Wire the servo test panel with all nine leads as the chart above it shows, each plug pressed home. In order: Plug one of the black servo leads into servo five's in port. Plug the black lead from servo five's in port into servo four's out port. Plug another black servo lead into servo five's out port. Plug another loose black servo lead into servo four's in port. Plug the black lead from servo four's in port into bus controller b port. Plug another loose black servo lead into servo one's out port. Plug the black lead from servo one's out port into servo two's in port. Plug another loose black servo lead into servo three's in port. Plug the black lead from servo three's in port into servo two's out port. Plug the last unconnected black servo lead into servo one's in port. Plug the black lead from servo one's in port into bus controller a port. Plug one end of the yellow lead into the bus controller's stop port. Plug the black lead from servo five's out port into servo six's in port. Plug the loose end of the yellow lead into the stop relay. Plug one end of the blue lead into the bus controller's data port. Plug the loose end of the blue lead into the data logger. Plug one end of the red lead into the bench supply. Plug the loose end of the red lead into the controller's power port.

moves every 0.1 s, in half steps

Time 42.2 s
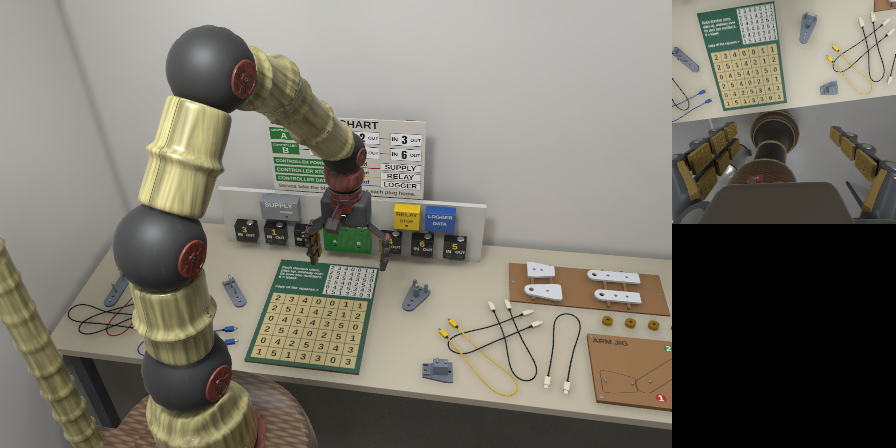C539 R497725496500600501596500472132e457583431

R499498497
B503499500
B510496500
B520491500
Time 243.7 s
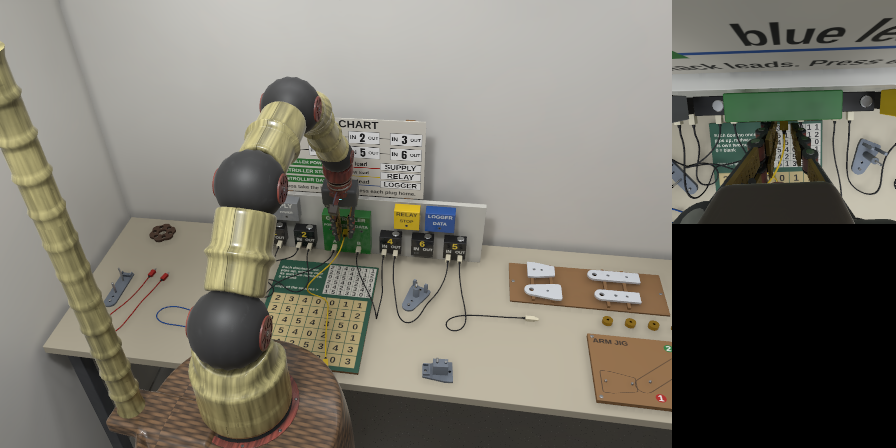C539 R493781590502599514598500482021e473638506

hold
R505488489
R515472479
R534464468
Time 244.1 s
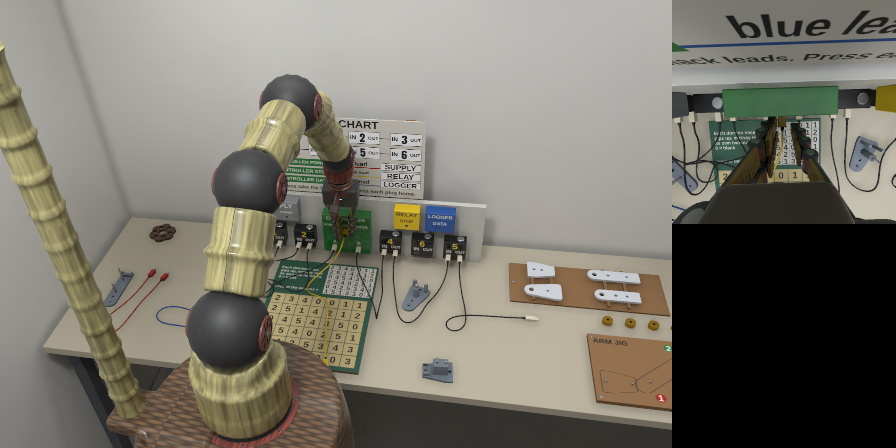C539 R494779588503599514598500482021e474635505

R560470459500502500500
R583484453500512500500
R596494449500522500500
R600496450500532500500
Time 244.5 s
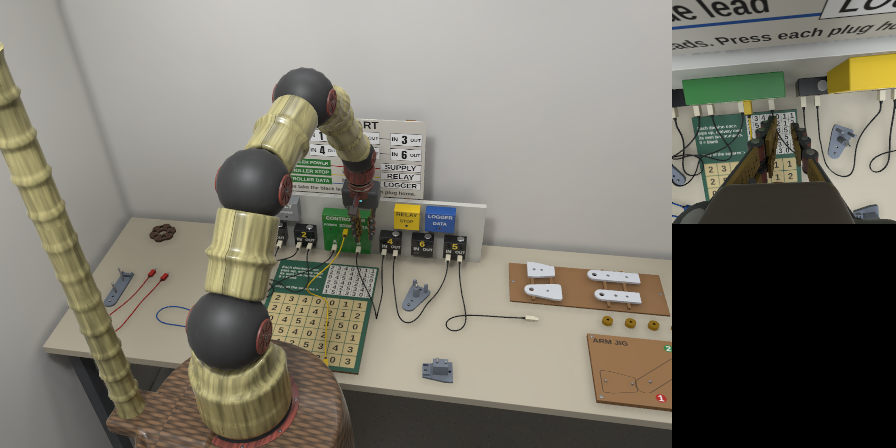C539 R509775579504599515597500474021e482630499

R598498449500536500500
R594496451501538498500
R590496453501538498500
R588496456501538498500
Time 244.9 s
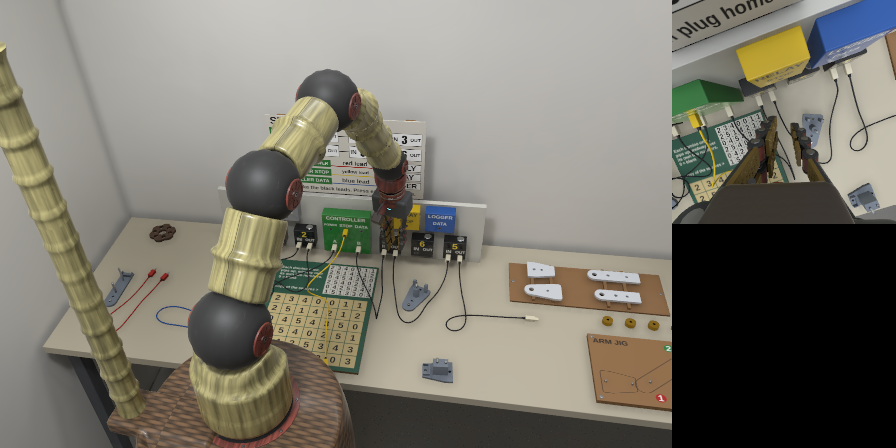C539 R529775569507599514586501450021e491630494

R585496457498538499500
R583496457498538499500
R582496459499538497500
R580498458501538498500
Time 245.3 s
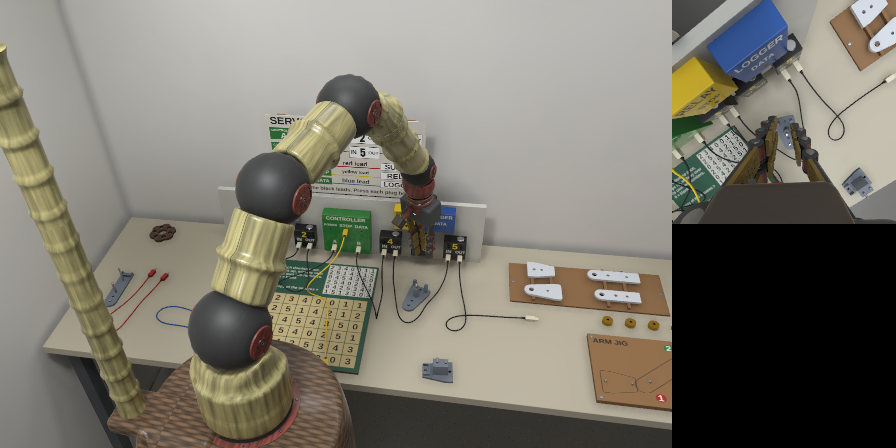C539 R547775560511599511569501428021e500631490

R580496458501538498500
R580496458499540497500
R579494459499540497500
R577496458499538497500
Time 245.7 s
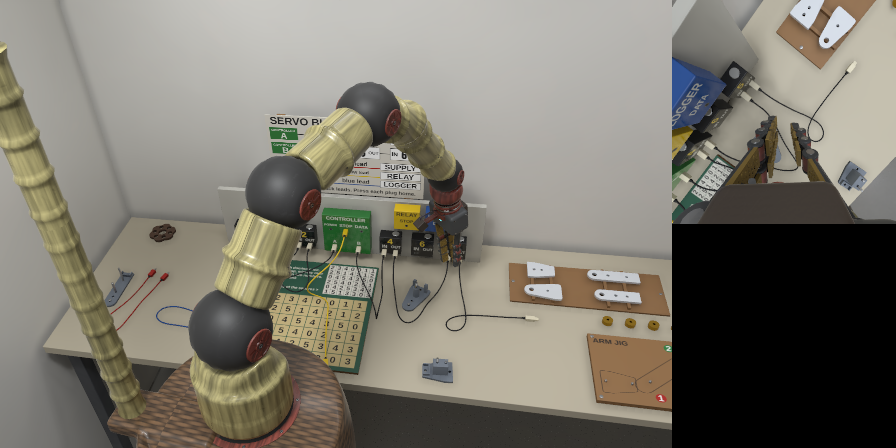C539 R562775553514599509550501413021e508633486

R579494459499538497500
R580498458499538497500
R583500457501538498500
R582512454500538500500
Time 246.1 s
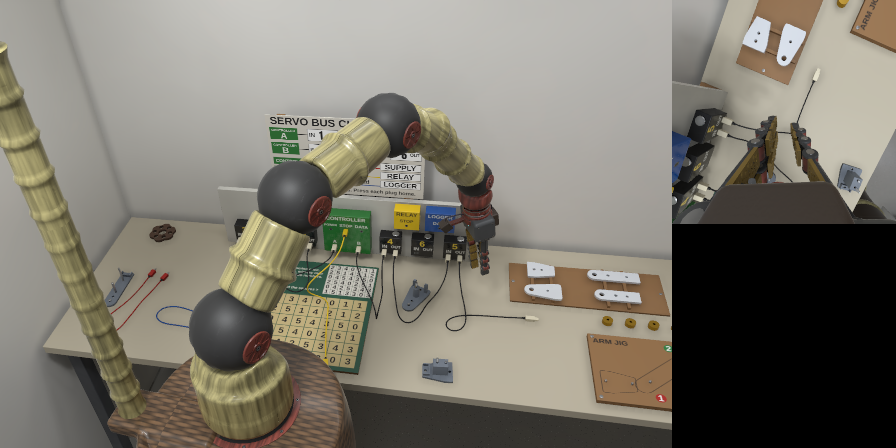C539 R581775543516599504521501402021e516637482

R584524456499538497500
R579544459499536497500
R569564463499536497500
R558568469499530497500
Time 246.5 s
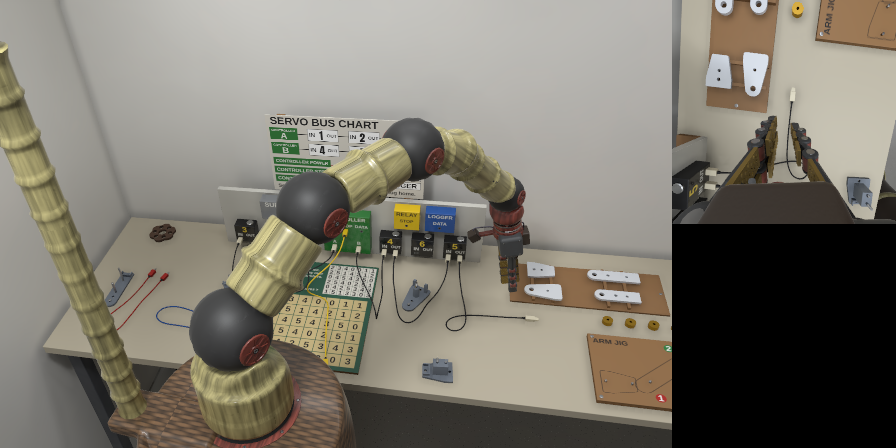C539 R599784535516599500494501400021e526649480

R543564476499520497500
R529548483501512496500
R519534486
R511520491501500498500
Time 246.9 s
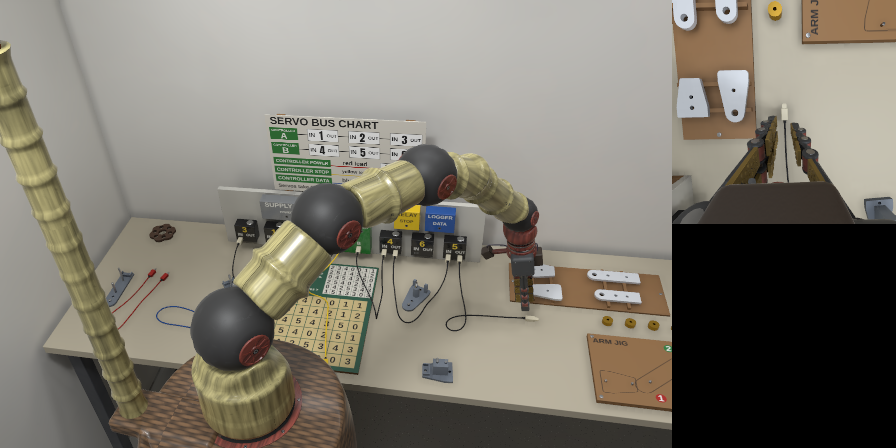C539 R606796531517598497483500401021e531661480

R507512493
R503506495
R501500498
hold
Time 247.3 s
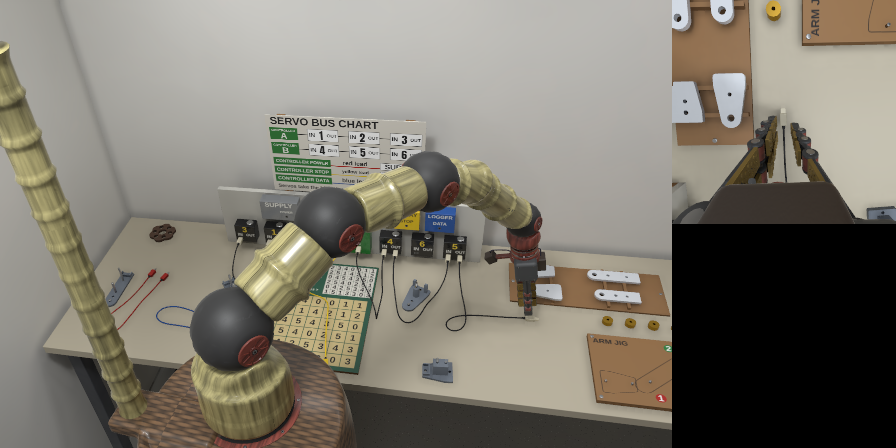C539 R608798530517598498483501401021e532664479

hold
hold
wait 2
R494496501
R493494500
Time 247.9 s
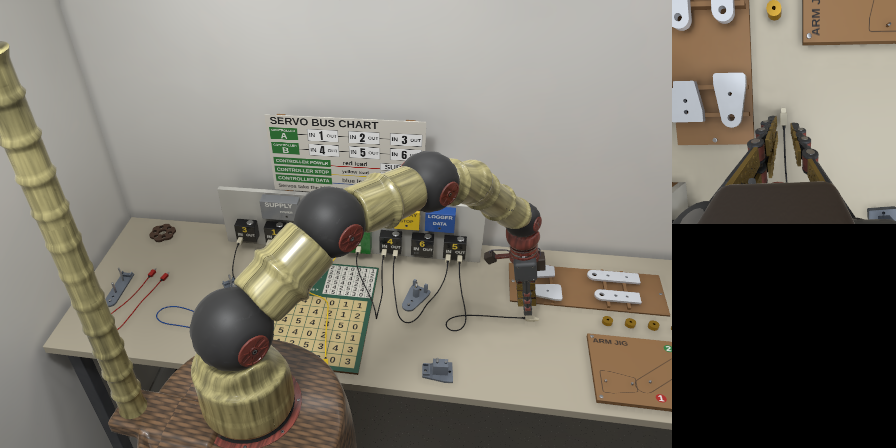C539 R608799530517598498483501401021e532664480

hold
hold
hold
R498514499500502500500
